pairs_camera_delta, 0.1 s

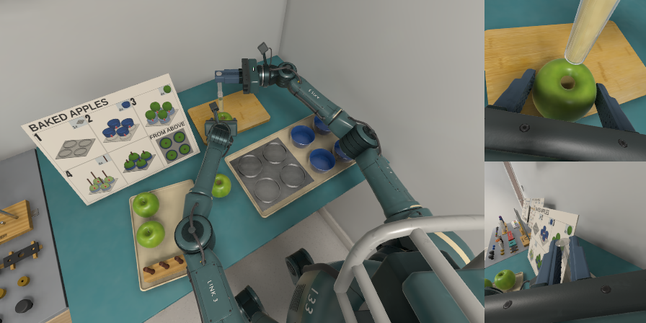R -72 -263 734, -100 4 -5, -6 -85 52, 12. L -74 -156 914, -1 -42 91, 100 1 1, 77. Base. Camera 774, 2 -51 -86

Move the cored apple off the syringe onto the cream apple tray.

R: position x=+1 y=-19 z=-32 rotation rx=+0.1 ry=+0.3 rz=-0.1 grip=-12 | L: position x=+0 y=+1 z=+2 rotation rx=-0.2 ry=+0.4 rz=-0.2 grip=-10 | base forward=+0 left=+0 turn_left=+0.0
